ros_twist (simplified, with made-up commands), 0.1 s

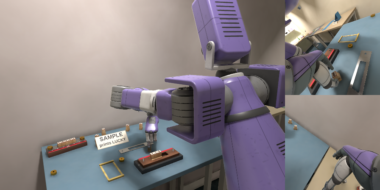R 450 -351 184, 0 0 -100, 100 0 0, 96, tips 15 -12 123, 21 106 124, 4 106 125, -13 107 122. L 432 106 46, 0 0 -100, 82 -57 0, 19, tips 16 -23 124, 15 -70 125, 6 -44 73, -10 -40 65. Base. Camera -358 575 561, 85 -46 -27, -48 -88 -1

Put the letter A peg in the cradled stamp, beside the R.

right_twist: {linear: {x: 0.000, y: 0.000, z: 0.000}, angular: {x: 0.00, y: 0.00, z: 0.00}}
right_gripper: {position: 0.096}
right_thumb: {thumb_x: 0.000, thumb_y: 0.000, thumb_z: 0.000}
right_index: {index_x: 0.000, index_y: 0.000, index_z: 0.000}
right_middle: {middle_x: 0.000, middle_y: 0.000, middle_z: 0.000}
right_ring: {ring_x: 0.000, ring_y: 0.000, ring_z: 0.000}
left_twist: {linear: {x: 0.000, y: 0.000, z: -0.024}, angular: {x: 0.00, y: 0.00, z: 0.00}}
left_gripper: {position: 0.019}
left_thumb: {thumb_x: -0.005, thumb_y: -0.011, thumb_z: 0.000}
left_index: {index_x: -0.010, index_y: 0.017, index_z: 0.004}
left_middle: {middle_x: 0.000, middle_y: 0.000, middle_z: 0.000}
left_ring: {ring_x: 0.000, ring_y: 0.000, ring_z: 0.000}
cmd_vel: {linear: {x: 0.000, y: 0.000}, angular: {z: 0.00}}
